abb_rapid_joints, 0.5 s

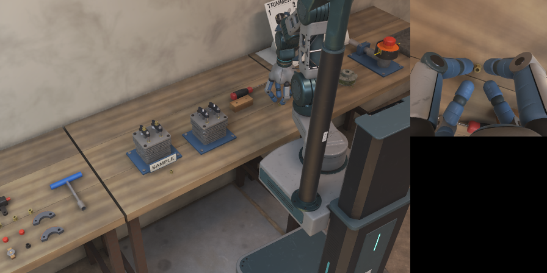R joints 19 -3 3 142 0 35 -87, 451 -118 863, 0 0 -100, 31 95 0, 28, tips 0 -24 158, 23 0 158, 0 23 157, -23 0 157. Torso joints 568. Base. Camera -764 876 2018, 66 -35 -66, -49 -87 -2
MoveAbsJ [18.6,-3.1,3.1,142.3,0.0,34.7,-87.4], vmax, fine, tool0;
g_MoveTo 27.8;
Set_thumb [0.0,-23.5,157.8];
Set_index [22.9,0.0,157.6];
Set_middle [0.0,23.3,157.1];
Set_ring [-23.0,0.0,157.2];
Set_torso [567.7];
Set_base [0.0,0.0,0.0];

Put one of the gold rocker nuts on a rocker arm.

MoveAbsJ [18.5,-3.1,5.8,142.2,0.1,31.9,-87.2], vmax, fine, tool0;
g_MoveTo 19.9;
Set_thumb [0.0,-19.6,157.8];
Set_index [19.5,0.0,157.6];
Set_middle [0.0,19.6,157.2];
Set_ring [-19.4,0.0,157.3];
Set_base [0.3,0.0,0.0];
